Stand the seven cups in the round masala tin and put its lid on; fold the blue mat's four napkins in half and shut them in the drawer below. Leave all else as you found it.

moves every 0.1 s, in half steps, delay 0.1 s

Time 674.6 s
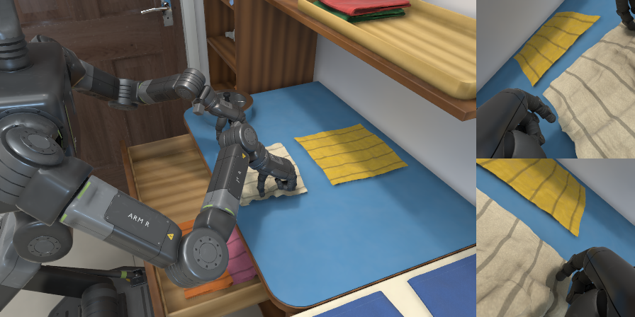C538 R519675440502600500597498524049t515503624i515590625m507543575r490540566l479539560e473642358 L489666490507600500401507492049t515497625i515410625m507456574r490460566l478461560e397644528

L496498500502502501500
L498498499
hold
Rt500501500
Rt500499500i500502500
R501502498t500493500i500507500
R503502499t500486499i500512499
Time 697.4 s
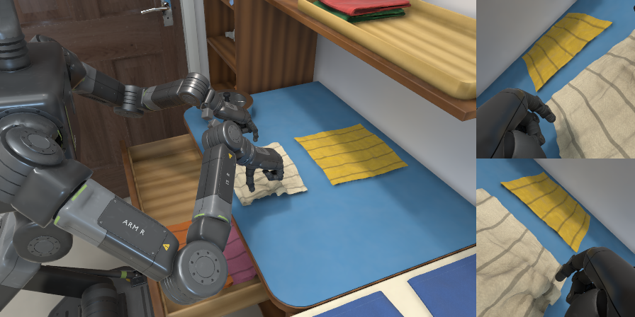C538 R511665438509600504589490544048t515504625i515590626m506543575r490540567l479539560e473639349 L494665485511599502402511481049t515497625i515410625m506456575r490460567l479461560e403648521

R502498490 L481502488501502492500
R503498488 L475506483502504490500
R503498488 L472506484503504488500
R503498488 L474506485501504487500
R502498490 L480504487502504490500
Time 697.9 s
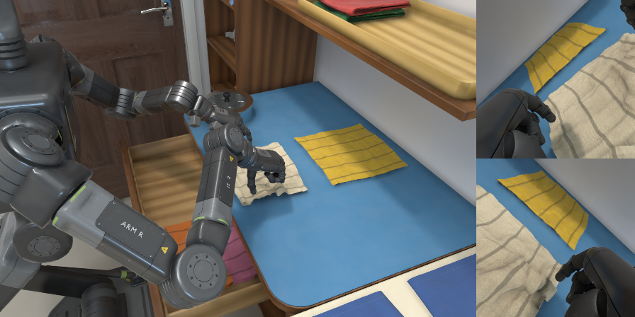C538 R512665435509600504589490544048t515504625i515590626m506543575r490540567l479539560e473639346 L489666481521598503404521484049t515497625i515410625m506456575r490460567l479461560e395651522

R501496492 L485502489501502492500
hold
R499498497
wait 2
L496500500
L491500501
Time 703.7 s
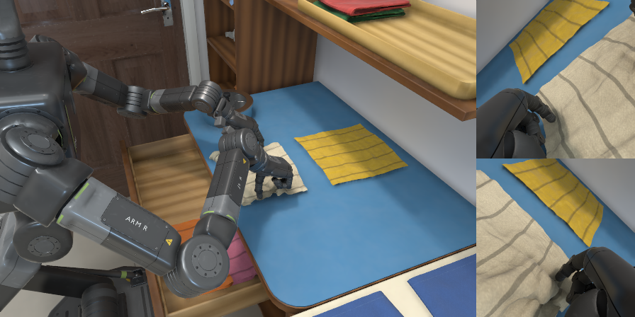C538 R516674440502600501590498544048t515504625i515590626m506543575r490540567l479539560e473640352 L498674486502600501402502480049t515497625i515410625m506456575r490460567l479461560e407647519

L498504499
hold
hold
R501502498t500504500i500496500 L500502500t500495500i500506500
R503502499t500509500i500490500 L502502501t500489500i500512500
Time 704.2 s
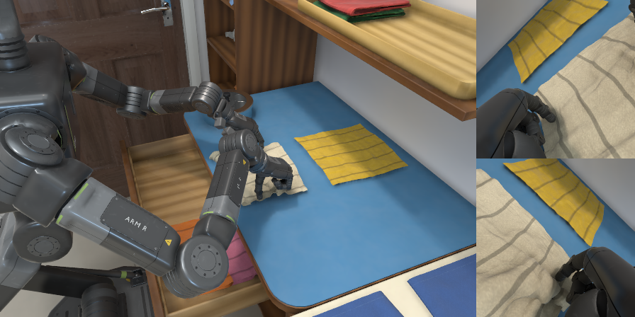C538 R516675440502600501590498544048t515504625i515589626m506543575r490540567l479539560e473640353 L499675486502600501402502480049t515497624i515411625m506456575r490460567l479461560e407647519

R504502500t500511500i500489500 L504502502501500498500t500488500i500513500
R506502501t500499500i500489500 L506502502t500499500i500512500
R508502501i500488500 L507502503t500502500i500512500
R508502501i500488500 L509502504i500512500
R506502502501500498500i500487500 L507502503i500512500
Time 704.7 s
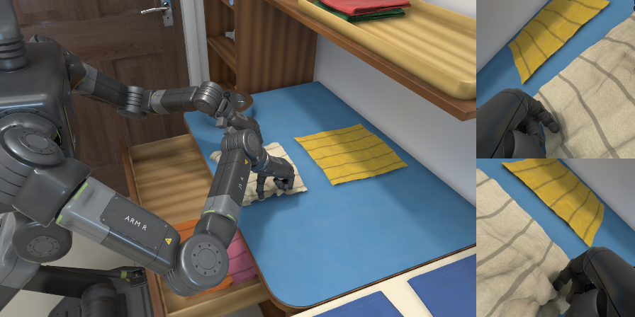C538 R517675440502600501590498544041t515502624i515571626m506543575r490540567l479539560e474640353 L500675487502600501402502480041t515499624i515430625m506456575r490460567l479461560e408647518

R504502502t500508500i501492498m500500499r500500499l500500499 L504502502502500496500t500491501i501507499m500500499r500500499
R504502500501500498500t501526499i503479493m500500497r500500497l500500498 L501502503t501473499i503519494m500500497r500500497l500500498
R504502500t502542494i505469486l500500497 L503502503t502457494i505529486l500500497
R508502501502500496500t503545491i505471485m500500497r500500497 L507504503t503454490i505529484m500500497r500500497
R510502502t503537489i504478489m500500497r500500497l501500497 L508504501499500497500t503464488i504522488m500500497r500500497l501500497
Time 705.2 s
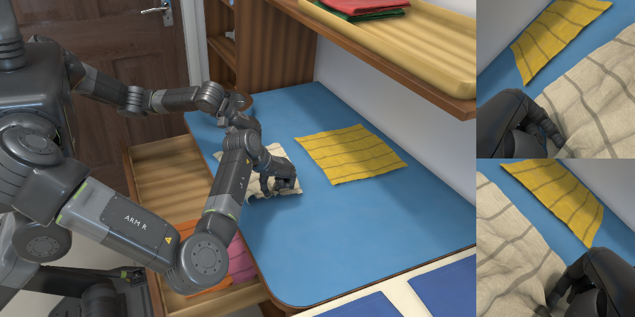C538 R519675441503600501590497544000t516529622i519542616m506543572r490540564l479539557e474640354 L501675487503600501402503480000t516469622i519458616m506456572r490460564l479461557e409647518

R506500502t503526490i503484493m500500497r500500497 L506500502t503475490i503516493m500500497r500500497
R506500502501500498500t502527489i503483492m500500497r500500497l501501498 L504500502501500498500t503475490i503517493m500500497r500500497l501499498
R504502500t503531487i504481490m500500497r500500497l500500498 L504500502t504472488i504518491m500500497r500500497l500500498
R504502500501500498500i504480490m500500497l500500498 L504502502501500498500t505470487i504519490m500500497l500500498
R506502501502500496500t502530489i503483492m500500497r500501497l500500498 L506500502502500496500t507475490i503516492m500500497r500499497l500500498
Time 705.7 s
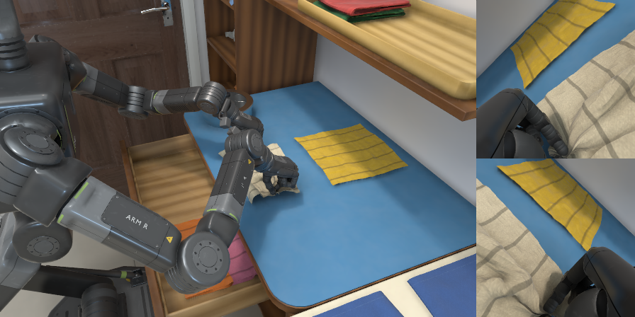C538 R520675441504600502590496544000t516526624i519538619m507544567r491540559l479540554e474640354 L503675488504600501402505480000t510469622i519462618m506456567r490460559l479461554e409647518

R506504501t502526491i502488494m500500497l500501498 L506500502t507480494i502511496m500500497l500499498
R505506498t501522494i501494497 L504500502501500498500t510491499i501503500m500500497l500499498
R505506498501500498500t501517496i500498499m500501498r499501498l500501499 L504500502t510494501i500499501m500499498r499499498
R504504500t501514498i500501501l500501499 L504498502501500498500t509497501i499496502l500499499
R504504500499500497500t501510498i499502501m500501499r499501499 L506498501t510500502i499494503r500499499
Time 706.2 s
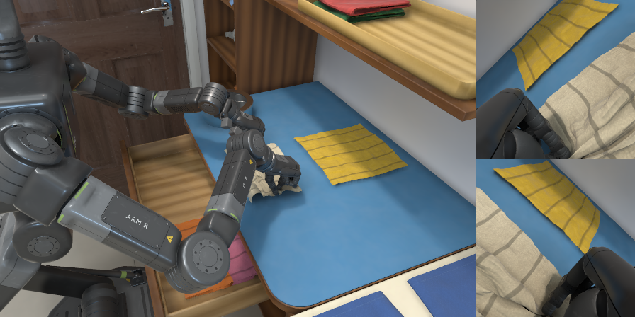C538 R522674442505600503589494544001t514526624i519538621m507544563r490541556l478541551e474640355 L504675488506600502402506480000t506462621i520465619m506455563r490459556l478459551e409647518

R507506499t502510499i499503502m500500501r500501500l500501500 L506500501499500497500t510502502i499493503m500500501r500499500l500499500
R507506499502500496500t502508499i499503501m500500502r500501502l500500502 L504500500499500497500t509503502i498492503m500500502r500499502l501500502
Rt501508499i499504502m500499504r500500503l501499503 L502500501501500498500t509504502i498491504m500501504r500500503l501501503
Rt501506499m500499504r500499504l501499503 Lt509505502m500501504r500501504l501501503
Ri500502501m500499504r500499503l501499503 Li498490504m500501504r500501504l500501503
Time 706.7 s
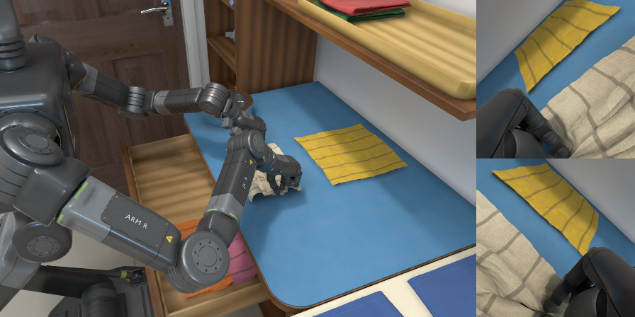C538 R523674442507600504589492544002t515527625i518544623m507544567r490541559l479541554e474640355 L505675488508600502402508480000t506462622i520465619m506456567r490458559l479459554e409647518

Rt501505499m500500504r500499503 Lm500500504r500501503l500501503
Rt501506499i500501500r500500503l500499502 Lt509503502i498491504r500500503
R504506500t501511498i501495498m500500501r500500501l500500501 L502500501t510499501i499495502m500500501r500500501
Rt501512497i501494497m500500497r500501498l500501498 L504498502t510498501i499496502m500500497r500500497l501499498
R506504501l501501498 L506498502r500500497
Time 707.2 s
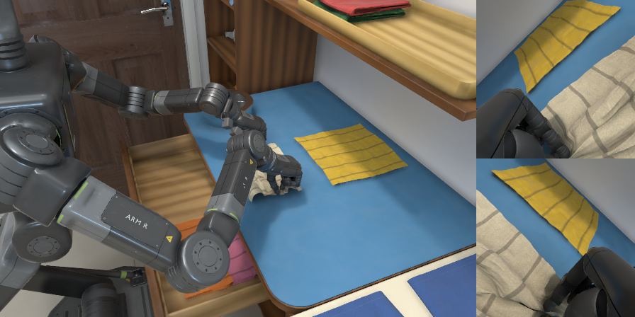C538 R523674442507600504589492544000t515528625i519542623m507543569r490541562l478540556e474640355 L506675489508600502402508480000t506462622i519464619m506456570r490459562l479460556e410647518

R506502501m500500497r500500497l501501498 Lm500500497
R506502501m500500497r500501497l500501498 L502498501t510498500m500500497r500499497l500500498
R503502499m500500497 Lm500500497l500500498
Rr500501497l500500498 Lm500500497
Rm500501498l500500498 Lm500499498r499499498l500499498
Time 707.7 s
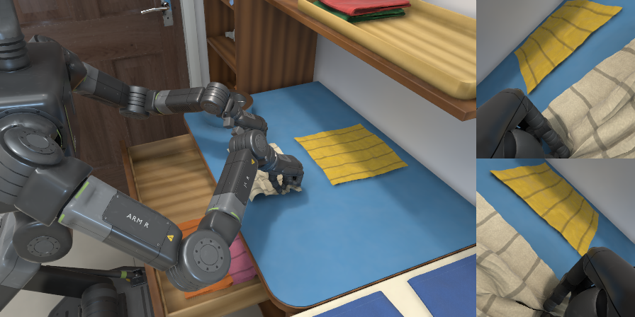C538 R524674443507600504589492544000t515529624i518543623m507544564r490542557l478541552e474639355 L506675489508600502402508480000t506462622i519464619m506456564r490458558l479460553e410647518

Rr500501498
Lm500499499
Rm500501499 Lr500499499
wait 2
R501498498 L500494500
R501494498 L500490500
R501486498 L499484497
R499480497 L498480499
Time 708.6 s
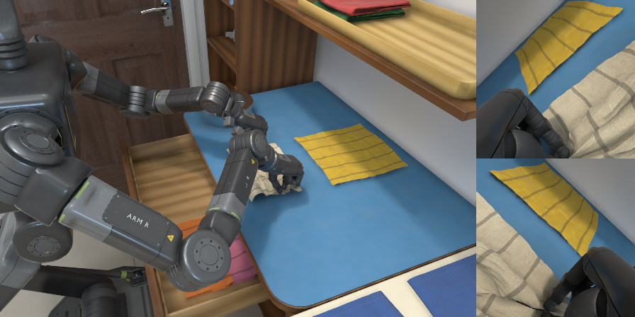C538 R524674443507600503589492544000t515530624i518543623m507545563r490543556l478542551e475639355 L507674489508600502402508480000t506462622i519464619m506455563r490457556l478459551e410647518

R498478499 L498478499
R498478499 L498478499
R497482501 L498482499
R498486499 L498488499
L498492499
